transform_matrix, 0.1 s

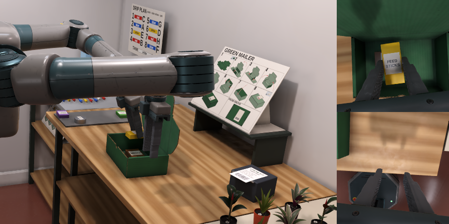R 509 -177 174, 0 0 -100, -8 -100 0, 46. L 609 116 119, 32 1 -95, 1 -100 -1, 39. Base. Camera -158 -1354 721, 50 82 -29, 87 -49 11
right matrix: 0.997 -0.079 -0.001 0.509 -0.079 -0.997 0.000 -0.177 -0.001 0.000 -1.000 0.174; gripper: 0.046
left matrix: 0.948 0.007 0.318 0.609 0.004 -1.000 0.012 0.116 0.318 -0.010 -0.948 0.119; gripper: 0.039
base: 0.000 0.000 0.000

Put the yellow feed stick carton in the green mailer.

right matrix: 0.997 -0.080 0.000 0.509 -0.080 -0.997 -0.001 -0.177 0.000 0.001 -1.000 0.174
left matrix: 0.944 -0.071 0.322 0.609 -0.069 -0.997 -0.019 0.046 0.323 -0.004 -0.946 0.115; gripper: 0.033
